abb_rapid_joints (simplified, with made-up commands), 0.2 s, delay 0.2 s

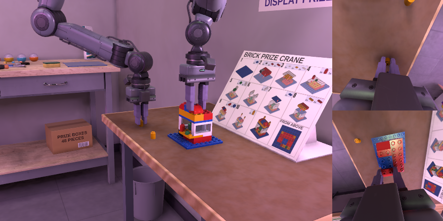R joints 67 9 -110 81 -62 -19 55, 396 -22 121, 0 0 -100, 96 28 0, 30. L joints -22 13 -18 99 -15 -73 -38, 252 180 22, 0 0 -100, -96 -28 0, 15. Torso joints 639. Base. Camera 148 -866 332, 18 95 -25, 98 -18 1
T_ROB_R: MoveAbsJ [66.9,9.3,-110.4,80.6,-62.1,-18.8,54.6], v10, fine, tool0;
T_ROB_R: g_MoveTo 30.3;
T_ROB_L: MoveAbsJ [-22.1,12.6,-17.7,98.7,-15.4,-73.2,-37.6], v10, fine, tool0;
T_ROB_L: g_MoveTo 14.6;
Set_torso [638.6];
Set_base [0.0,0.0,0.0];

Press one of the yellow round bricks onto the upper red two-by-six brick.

T_ROB_R: MoveAbsJ [66.5,8.9,-110.6,79.2,-61.7,-18.5,53.7], v30, fine, tool0;
T_ROB_R: g_MoveTo 20.4;
T_ROB_L: MoveAbsJ [-22.1,12.6,-17.7,98.8,-15.5,-73.2,-37.6], v10, fine, tool0;
T_ROB_L: g_MoveTo 8.4;
